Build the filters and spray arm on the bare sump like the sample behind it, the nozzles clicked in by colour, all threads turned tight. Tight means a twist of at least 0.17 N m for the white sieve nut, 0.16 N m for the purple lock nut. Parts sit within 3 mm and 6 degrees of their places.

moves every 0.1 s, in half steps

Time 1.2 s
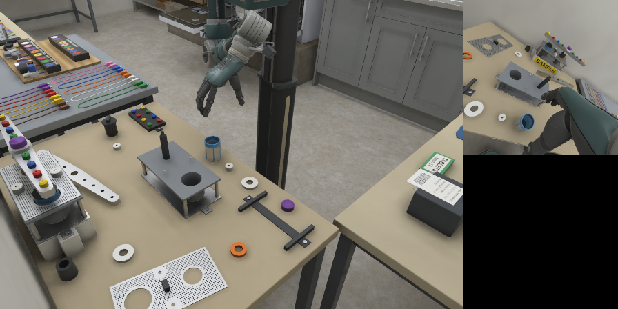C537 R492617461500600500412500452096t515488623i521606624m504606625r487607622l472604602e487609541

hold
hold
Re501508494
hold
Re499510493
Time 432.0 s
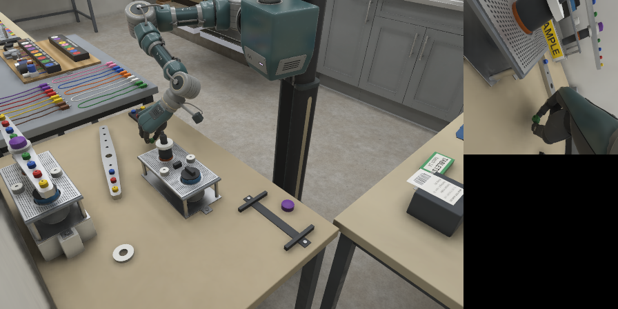C537 R432655478469589534426500433004t516532625i516558627m506544567r490541560l479540554e424581545

R502498499
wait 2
R502500499
R502506499
R503512500
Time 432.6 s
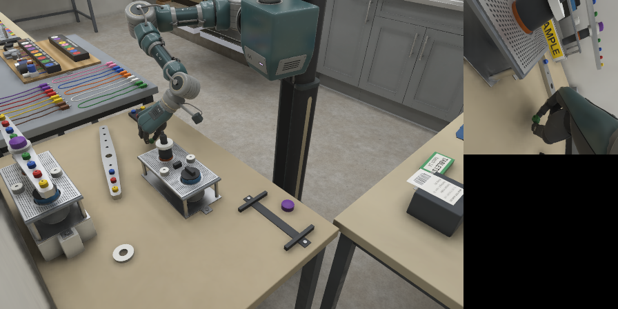C537 R432656478469589534426500433004t516532625i516558627m506544568r490541560l479540554e424581545

R503514500
R503510500
R503506500
hold
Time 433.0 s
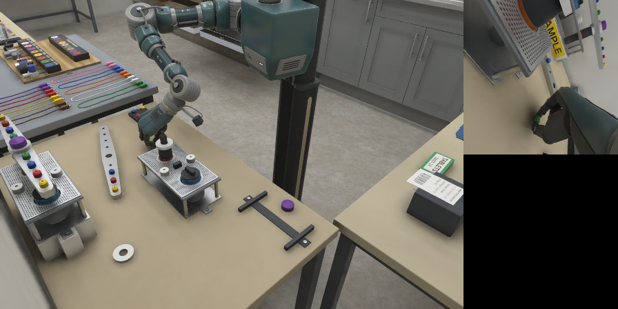C537 R432658478469589534426500433004t516532625i516558627m506544568r490541560l479540554e425583545

hold
R502500499
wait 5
R504500499
hold
hold
hold
Rt500504499i500496499
Rt501500500i500499500
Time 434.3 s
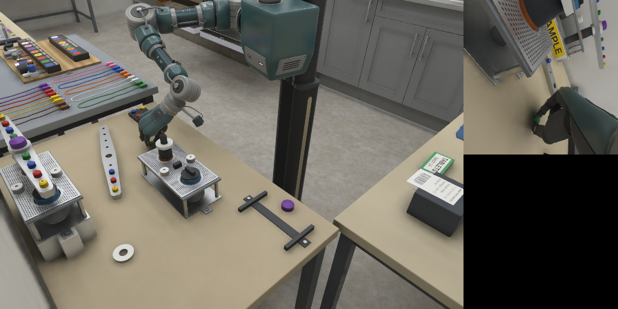C537 R432658478469589534426500433005t516532625i516558627m506544568r490541560l479540554e425583545

Rt500499500i500501500
Rt500498500i500501500
Rt500498500i500502500
Rt500497500i500503500
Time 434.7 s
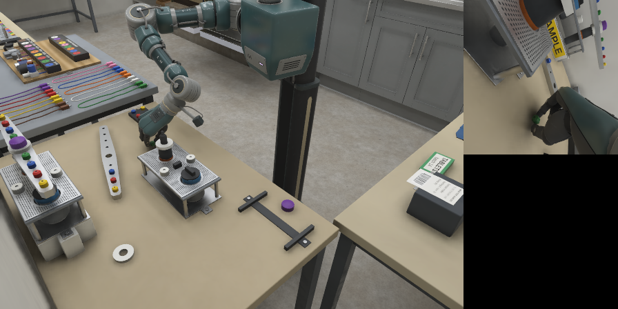C537 R432658478469589534426500433008t516529625i516560627m506544568r490541560l479540554e425583545

Rt499493500i499510499m500500502r500500502l500500502
Rt499495500i499508499m500499504r500499504l500498503
Rt499498500r500499505
Rt500502499i500501499m500499504r500499503l500499503
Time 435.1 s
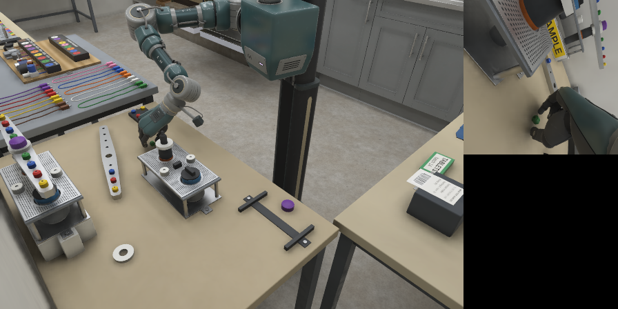C537 R432658478469589534426500433016t515524625i515568626m506543572r490540564l479538557e425583545

Rm500500502r500500502
Rt500501500m500500502r500500502
Rl501500501
R503498500
Rl500500501
hold
R503498498505502503500
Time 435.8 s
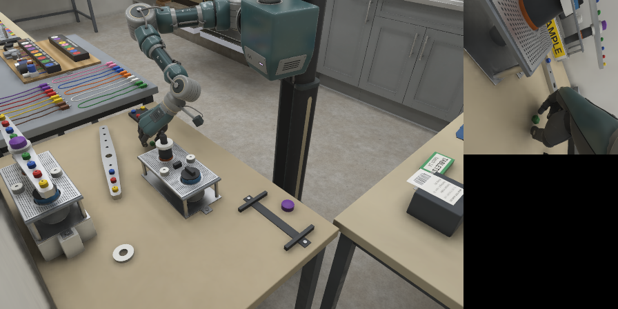C537 R432658479469589534426500433014t515526625i515567625m507543574r490540566l478539559e425583545

R505500496514506512500
R507502492521508517500
R508504491522508518500e520500435
R507504492523508520500
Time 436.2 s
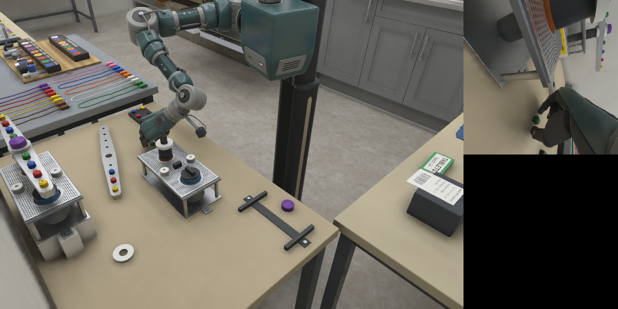C537 R433658478462579548422501437014t515526625i515567625m507543574r490540566l478539560e427583534

R505502493523508520500
R506502495517506515500
R503500498509502508500
R503500500
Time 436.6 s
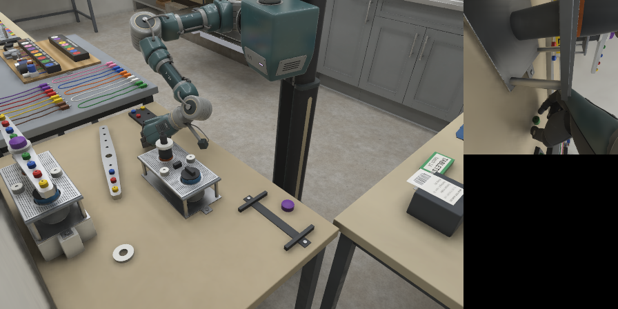C537 R433658477457570557420500440014t515526625i515567625m507543574r490540566l478539560e431585525

hold
hold
R502502499
hold
R503502500
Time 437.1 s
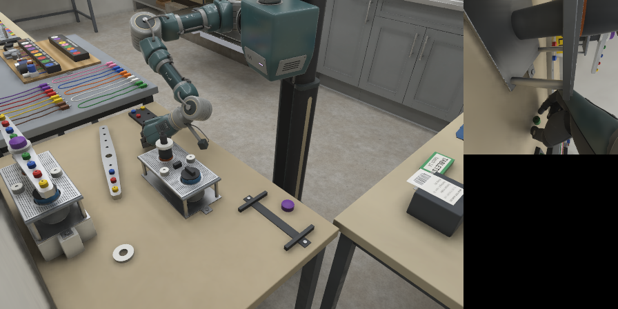C537 R433658477457570557420500440014t515526625i515567625m507543574r490540566l478539560e431585525

hold
hold
hold
Rt500506500i500496500
hold
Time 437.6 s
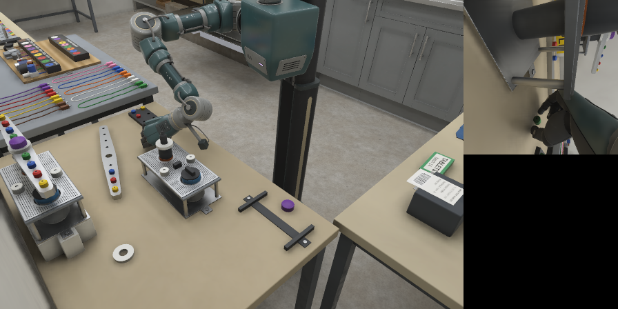C537 R433659477457570557420500440011t515528625i515566625m507543574r490540566l478539560e431585525

Rt500506500i500496500
Rt500505500i500496500
Rt500505500i500496500
Rt500505499i501496500
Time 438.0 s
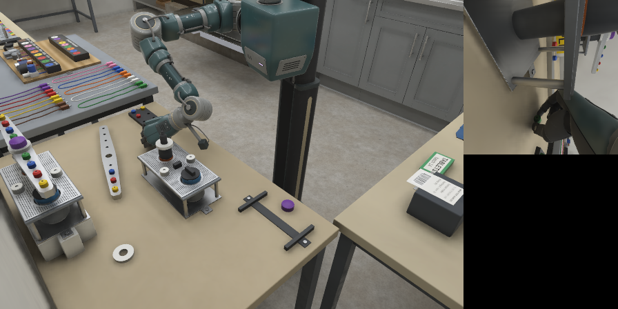C537 R433659477457570557420500440004t515534625i515562626m507543574r490540566l478539560e431585525

Rt500502499i500499500
Rt501506498i501495498m500500499r500500499l501501499
Rt501508497i501491497m500500497r500500497l501501497
hold
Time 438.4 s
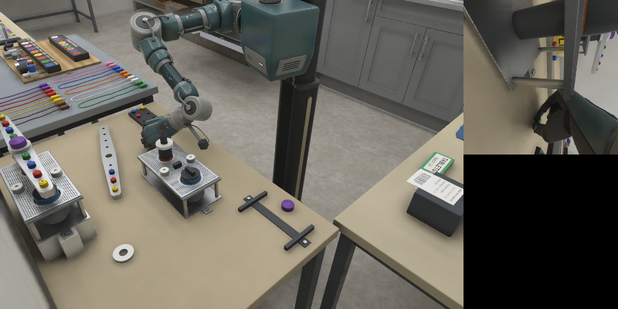C537 R433659477457570557420500440002t515535624i516561625m507543573r490540565l479539558e431585525

Rm500500497r500500497
Rm500500497r500500497l500500498
Rm500500497l500500498
Rm500500497r500500497l500501498
Rm500500497r500500497l501501498
R502494499
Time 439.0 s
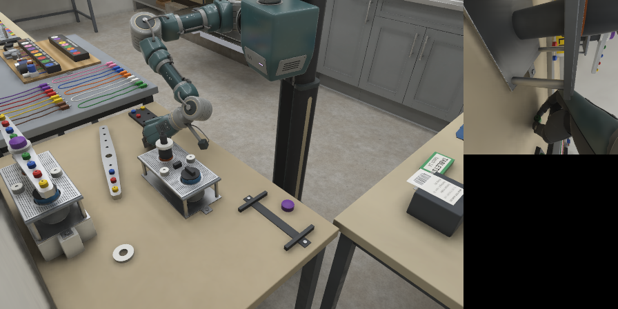C537 R433659477457570557420500440002t515535624i516561625m507544567r490540560l479541554e431585525

R502482499m500500497r500501497l500501498
R502472503495502497500
R501468507484504490500
R498470517475504482500m500501498r499501498l500501498
